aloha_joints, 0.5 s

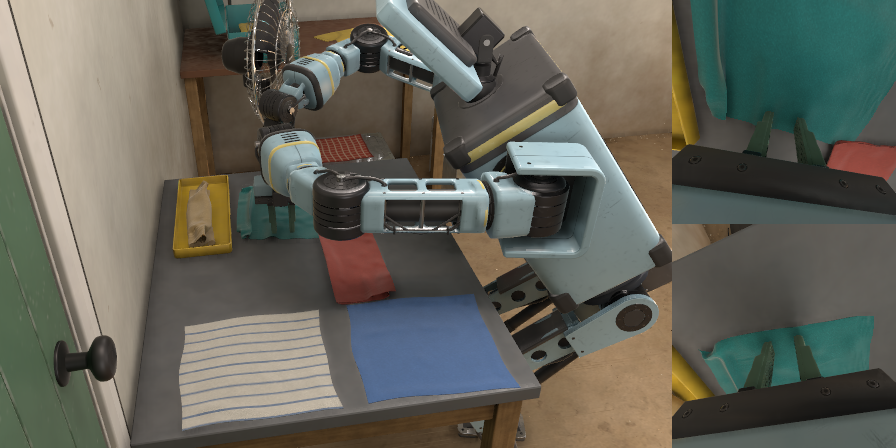R joints 142 33 -114 89 -76 76 -45, 584 -200 781, -1 -1 -100, -100 -10 1, 27. L joints 127 9 -92 77 92 -89 -16, 566 3 782, 0 0 -100, -99 -11 0, 29. Torso joints 255. Base. Camera 382 1228 1554, 4 -85 -53, -100 -4 -2
[2.224, 0.161, -1.605, 1.348, 1.597, -1.548, -0.280, 0.26, 2.482, 0.583, -1.996, 1.550, -1.319, 1.327, -0.782, 0.25, 0.255, 0.000, 0.000, 0.000]

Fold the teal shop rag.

[2.218, 0.154, -1.611, 1.347, 1.590, -1.548, -0.273, 0.26, 2.472, 0.586, -1.997, 1.555, -1.329, 1.311, -0.783, 0.25, 0.255, 0.000, 0.000, 0.000]
